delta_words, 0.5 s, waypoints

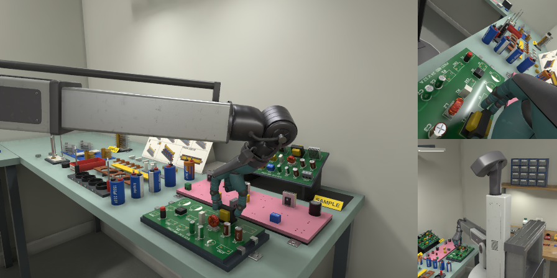R 43 271 581, -2 100 -4, -74 1 68, 44, tips 15 16 122, 24 75 124, 6 76 123, -8 28 65, -17 31 57. Base. Camera 312, 0 18 98, 100 0 0

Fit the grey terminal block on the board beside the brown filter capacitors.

R right 1 up 17 away 1 tipaway 0 close 3t500505500i500504500m500495499r499503512l499501514 B500500500
